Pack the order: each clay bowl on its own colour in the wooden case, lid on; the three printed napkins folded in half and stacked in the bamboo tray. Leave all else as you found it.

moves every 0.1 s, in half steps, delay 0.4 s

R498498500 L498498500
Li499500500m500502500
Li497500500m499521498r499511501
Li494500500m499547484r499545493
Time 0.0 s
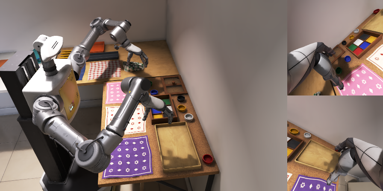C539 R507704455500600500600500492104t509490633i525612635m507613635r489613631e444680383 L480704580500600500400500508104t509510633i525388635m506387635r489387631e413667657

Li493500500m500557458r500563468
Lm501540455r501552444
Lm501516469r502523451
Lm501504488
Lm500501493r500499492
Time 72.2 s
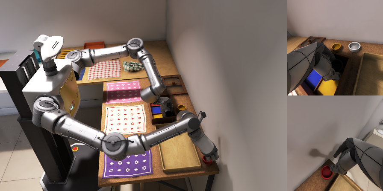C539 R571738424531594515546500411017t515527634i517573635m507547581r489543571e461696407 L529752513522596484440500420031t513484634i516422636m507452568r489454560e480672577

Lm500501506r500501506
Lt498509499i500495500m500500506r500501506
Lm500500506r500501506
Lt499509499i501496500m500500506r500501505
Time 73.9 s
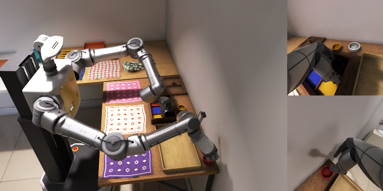C539 R571738424531594516546500411017t515527634i517573635m507547581r489543571e461696407 L528751513522596484441500420047t511494634i516409635m507453580r489456571e480671577

L497486504t500496500i500501500
L497492504
L498494502t500499500i501504500
Lt500502500i500501500
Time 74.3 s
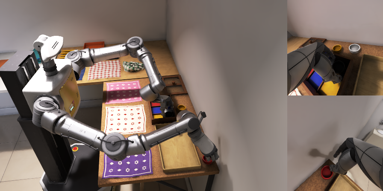C539 R571738424531594516546500411017t515527634i517573635m507547581r489543571e461696407 L528748513523596484440500420044t512492634i516410635m507453580r489456571e480670578

Lt500499500
Lt500497500i500503500
Lt500492500i500508500m500500497r500500497
Lt500501500i500498500m500500501r500500501
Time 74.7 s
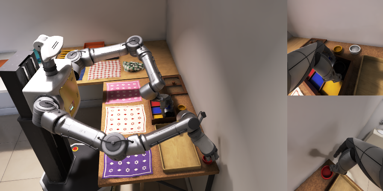C539 R571738424531594515546500411017t515527634i517573635m507547581r489543571e461696407 L528746513522596484440500420040t512488634i516412635m507453580r489456571e480668578

L496492501t500501500i500496500
L495484503t500503500i500494500
L495468505500502500500i500498500
L493452507500504500500
L492458511504510501500
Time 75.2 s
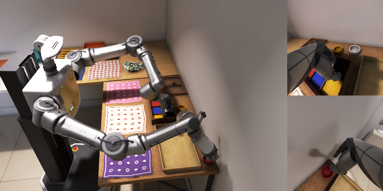C539 R571738424531594515546500411017t515527634i517573635m507547581r489543571e461696407 L528746513522596484440500420033t513484634i516417635m507453578r489456570e480668578

L494478513508520501500
L496492512510526501500
L496498514510526501500
L494498513510526499500
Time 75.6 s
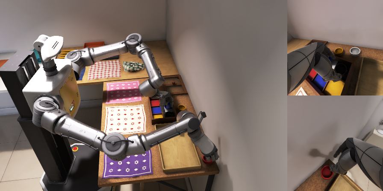C539 R571738424531594516546500411017t515527634i517573635m507547581r489543571e461696407 L527740514522596483439500421039t512487634i516411635m507453581r489456572e479664580

L494498513510528499500
L494498511510528501500
L496498512510526501500
L496498514510526499500
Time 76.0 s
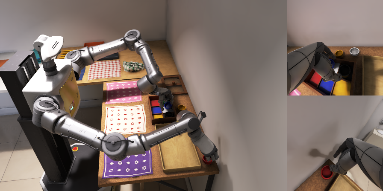C539 R571738424531594516546500411017t515527634i517573635m507547581r489543571e461696407 L526738516519597486427505432039t512487634i516411635m507453581r489456572e477661584

L494498513510526499500
L494498511510526499500
L494498511510526501500
L494498513510526501500
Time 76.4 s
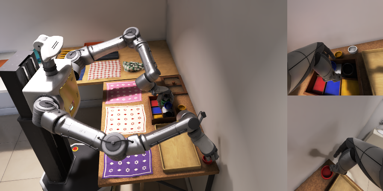C539 R571737424531594515546500411017t515527634i517573635m507547581r489543571e461696407 L525737519516598491414509449039t512487634i516411635m507453581r489456572e476659589

L494500513510526499500
L496498512510526499500
L494498511510528501500
L494498511510526501500
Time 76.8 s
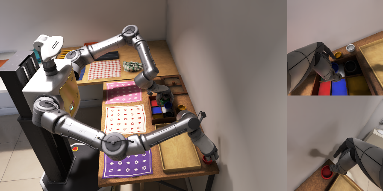C539 R571738424531594516546500411017t515527634i517573635m507547581r489543571e461696407 L524738521514599496406512468039t512487634i516411635m507453581r489456572e474657594

L494500513508526501500
L494500511508526501500
L494500513510526499500
L494498511510526499500
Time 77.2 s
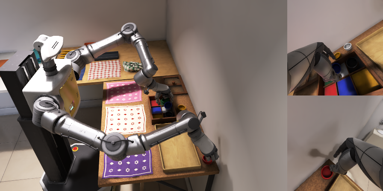C539 R571738424531594516546500411017t515527634i517573635m507547581r489543571e461696407 L524738524513599501402513489039t512487634i516411635m507453581r489456572e472656599

L494498511510526501500
L494498511510526501500
L494498513510526499500
L494498513510528499500
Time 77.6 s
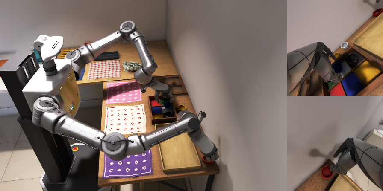C539 R571737424531594515546500411017t515527634i517573635m507547581r489543571e461696407 L523738527513599506401513509039t512487634i516411635m507453581r489456572e469655603

L494498511510528501500
L494498511508526501500
L494500511508526501500
L494500511510526499500e493492509
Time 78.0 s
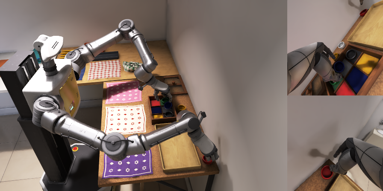C539 R571738424531594515546500411017t515527634i517573635m507547581r489543571e461696407 L522738529515598511405511530039t512487634i516411635m507453581r489456572e467654608

L494498511510526499500
L492498511510526501500
L492500513510526501500
L494504511508524501500
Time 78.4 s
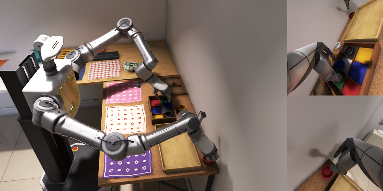C539 R571738424531594515546500411017t515527634i517573635m507547581r489543571e461696407 L521738532517598515413507549039t512487634i516411635m507453581r489456572e464653612

L495510509508520501500
L495514505
L498516502502504500500
L498510500
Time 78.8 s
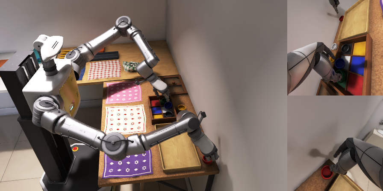C539 R571738424531594515546500411017t515527634i517573635m507547581r489543571e461696407 L520738535520596519425502566039t512487634i516411635m507453581r489456572e462651614

hold
hold
hold
L498500500
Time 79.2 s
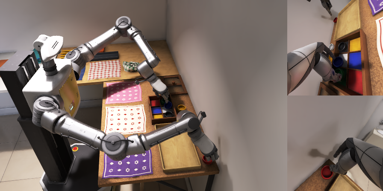C539 R571738424531594515546500411017t515527634i517573635m507547581r489543571e461696407 L520741536521596521432499573039t512487634i516411635m507453581r489456572e462652615

L498502500
L498504502
L498504502
L500506502
L500508502
L498510502
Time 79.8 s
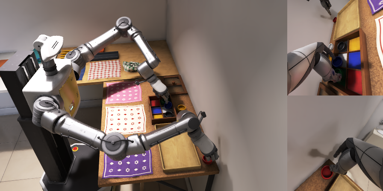C539 R571737424531594515546500411017t515527634i517573635m507547581r489543571e461696407 L520742536521596521432499573039t512487634i516411635m507453581r489456572e462652615

L497510504
L499510504
L500510502498500498500
L500508502
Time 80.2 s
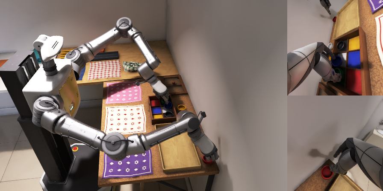C539 R571737424531594515546500411017t515527634i517573635m507547581r489543571e461696407 L520744536521596521432499573039t512487634i516411635m507453581r489456572e463653615

L500508502
L500508502
L498510502
L498510502
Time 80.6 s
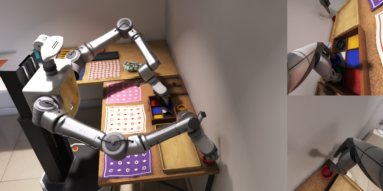C539 R571737424531594515546500411017t515527634i517573635m507547581r489543571e461696407 L520746537521596520432500573039t512487634i516411635m507453581r489456572e463655615

L500510502500498500500
L500508502
L500508502500500500500
L500508502
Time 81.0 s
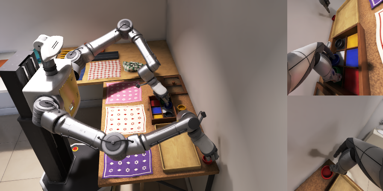C539 R571737424531594515546500411017t515527634i517573635m507547581r489543571e461696407 L521748537522596520432500573039t512487634i516411635m507453581r489456572e464656615

L500508502
L498508500
L496508497
L494506497
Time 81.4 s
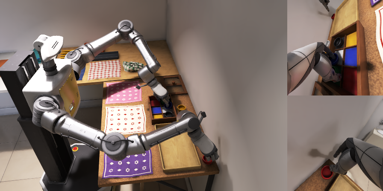C539 R571737424531594515546500411017t515527634i517573635m507547581r489543571e461696407 L521751538522596520431500573039t512487634i516411635m507453581r489456572e464658615

L493502495
L489502492
L489502490
L489500490
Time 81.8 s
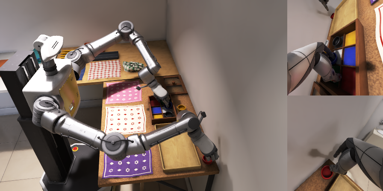C539 R571737424531594515546500411017t515527634i517573635m507547581r489543571e461696407 L521753538521596520431500573039t512487634i516411635m507453581r489456572e465659615

L491500491
L491500491
L489502490i501500500
L489502492
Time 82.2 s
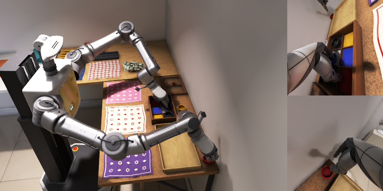C539 R571737424531594515546500411017t515527634i517573635m507547581r489543571e461696407 L520753536522596520431501573039t512487634i516411635m507453581r489456572e465660614

L491502493i502501500
L493502495
L494502497i502501501
L498498500500500500500
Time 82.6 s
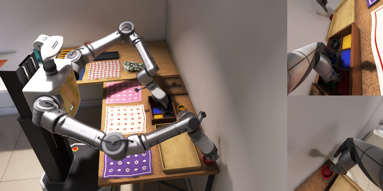C539 R571737424531594515546500411017t515527634i517573635m507547581r489543571e461696407 L518753534522596520431501572039t512487634i515411635m507453581r489456572e466660613

L498500502i503500501
hold
hold
hold
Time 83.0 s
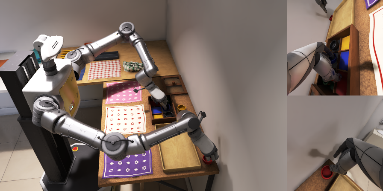C539 R571737424531594515546500411017t515527634i517573635m507547581r489543571e461696407 L518754533522596520431501572039t512487634i515411635m507453581r489456572e466660613

L498502500
Li501500500
L498502502
L498498502
L499494504
L501488504
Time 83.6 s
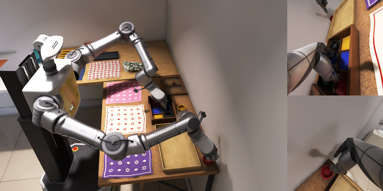C539 R571737424531594515546500411017t515527634i517573635m507547581r489543571e461696407 L518753533522595519431501572039t512487634i517412636m507453581r489456572e466660613

L500480502i499500500
L498478502
L498478502
L500478500
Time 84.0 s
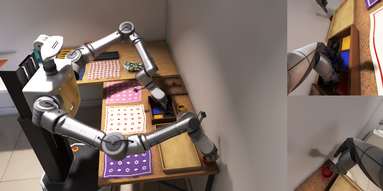C539 R571738424531594515546500411017t515527634i517573635m507547581r489543571e461696407 L518753534522596520431501572039t512487634i517411636m507453581r489456572e466660613

L503482496500502502500
L507486495t500501500i500501500
L511490494t500496500i500505500m500500498r500500498
L514496490500502500500t500501500i500500499m499500500r500500499
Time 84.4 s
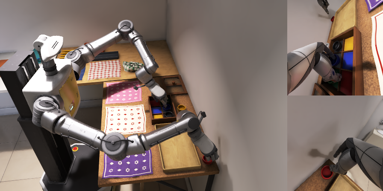C539 R571737424531594515546500411017t515527634i517573635m507547581r489543571e461696407 L518748534522596520431501573039t512487634i516411636m507453581r489456572e465657614

L514500488t500501500i500498500
L514500488502502500500m500500501
L516498490502504500500r500500501
L514500490
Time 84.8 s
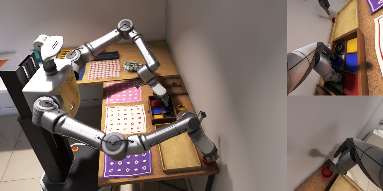C539 R571737424531594515546500411017t515527634i517573635m507547581r489543571e461696407 L520746533521596520432500573036t513486634i516414636m507453580r489456571e465656613

L512500490
L511498492500502500500
L507498495
L505500497
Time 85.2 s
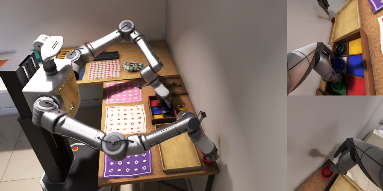C539 R571738424531594515546500411017t515527634i517573635m507547581r489543571e461696407 L524746530521596520434499575040t512488634i516411636m507453580r489456571e467656610

hold
hold
hold
Lt500499500i500502500
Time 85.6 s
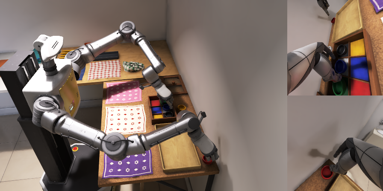C539 R571738424531594515546500411017t515527634i517573635m507547581r489543571e461696407 L526746529521596520434499575040t512488634i516411636m507453580r489456572e468657608

Lt500498500i500503500m500500499r500500499
L498502502t500501500i500500499m500501500r500501500
L498506500t500501500i500501500
L498508500t500496500i500505500m500500499r500500499
L498508500t500501500i499500500m500499500r501500500
L496510499i500499500
L496510499t500501500i500497500m500500501r500500501
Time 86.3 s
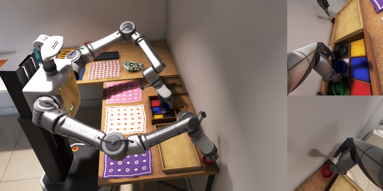C539 R571737424531594515546500411017t515527634i517573635m507547581r489543571e461696407 L527747529521596520434499575038t512487634i516413636m507453580r489456571e468658608

L498510500t500499500
L498510500
L498510502t500499500
L498508502
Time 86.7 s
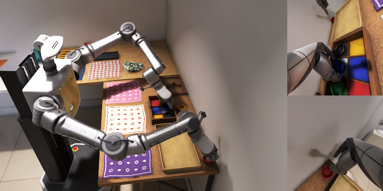C539 R571738424531594515546500411017t515527634i517573635m507547581r489543571e461696407 L527749528521596520434499575038t512487634i516414635m507452580r490457571e469659608

L498506500
hold
L496500499
Lt500499500i500503500m500500499r500500499
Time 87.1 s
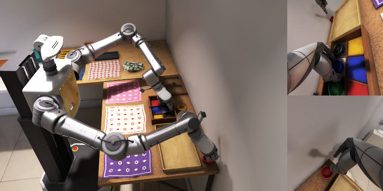C539 R571738424531594515546500411017t515527634i517573635m507547581r489543571e461696407 L527752528521596520434499575037t512487634i516413635m507453581r489457572e469660607

Lt500494500i501507500m500500497r500500497
Lt500491499i501510499m500500496r500500497
Lt500499500i500496500m500500501r500500501
Li499499500
Lt500499500i500505500m500500502r500500501
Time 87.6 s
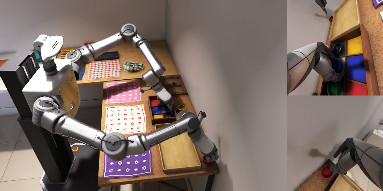C539 R571737424531594515546500411017t515527634i517573635m507547581r489543571e461696407 L527752528521596520434499575037t512487634i516413636m507453580r489457572e470661607

Lt500493499i501512499m500500497r500499497
Lt500490499i501512498r500500497
Lt501489499i501510498m500500497r500500497
Lt501490499m500500497r500500497
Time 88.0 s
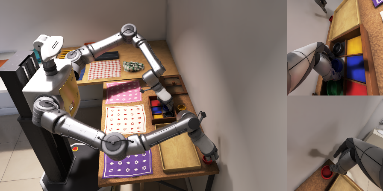C539 R571738424531594515546500411017t515527634i517573635m507547581r489543571e461696407 L526753528521596520434499575033t513484634i516416635m507453580r489457571e470661607

Lt501490499m500500497r500500497
Lt501490499m500500497r500499497
Lt501490499m500500497r500499497
hold
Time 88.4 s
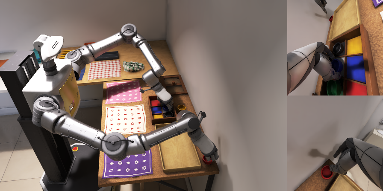C539 R571737424531594515546500411017t515527634i517573635m507547581r489543571e461696407 L526753528521596520434499575028t513482634i517422635m507453577r489456568e470661607

Lt501490499m500500497r500499497
hold
L498494500t501490499m500499497r500499498
L498488500
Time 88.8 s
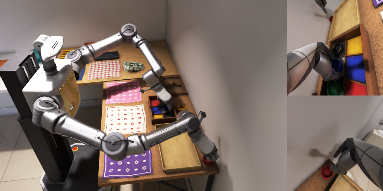C539 R571737424531594515546500411017t515527634i517573635m507547581r489543571e461696407 L526753528521596520434499575028t513482634i517422635m507453573r489455564e470661607

L498480502
L496476501
L490472499500502500500
L482476497e493482503
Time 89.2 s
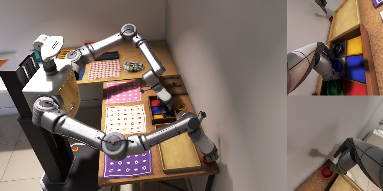C539 R571738424531594515546500411017t515527634i517573635m507547581r489543571e461696407 L527752528521596520434499575028t513482634i517422635m507452569r489454561e470661607

L474486498498504500500
L468496497
L466498495500504500500
L466498495500506500500
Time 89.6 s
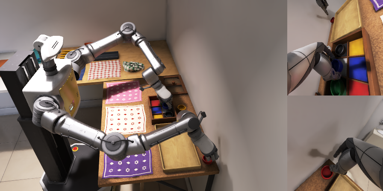C539 R571738424531594515546500411017t515527634i517573635m507547581r489543571e461696407 L526748528521596520435499576029t513482634i517422635m507452568r489454560e468658608

L466498495500506500500
L466498495500506500500
L466500495
L472504498500504500500
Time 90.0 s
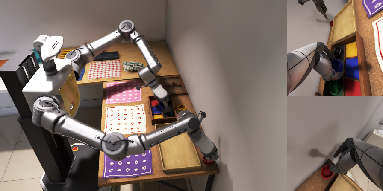C539 R571737424531594515546500411017t515527634i517573635m507547581r489543571e461696407 L520746527522596518437500578029t513482634i517422635m507452568r489454560e467656610

L482512499
L492516499
L496514499
hold
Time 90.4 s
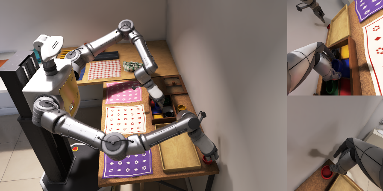C539 R571737424531594515546500411017t515527634i517573635m507547581r489543571e461696407 L513746526523596517440500580029t513482634i517422635m507452568r489454560e466656611

L496500499
hold
hold
hold
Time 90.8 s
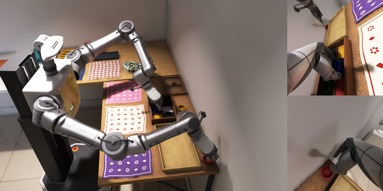C539 R571738424531594515546500411017t515527634i517573635m507547581r489543571e461696407 L511749526523596517441500581029t513482634i517422635m507452568r489454560e467657611

L498500502
L496504501
L494508501500500498500
L494506499
L496504499
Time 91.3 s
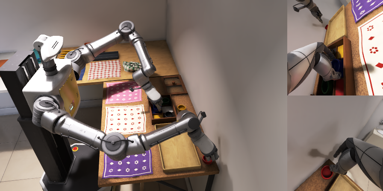C539 R571738424531594515546500411017t515527634i517573635m507547581r489543571e461696407 L511750526523596517441500581029t513482634i517422635m507452568r489454560e467658611

L498504500
hold
L498502502
L498504502
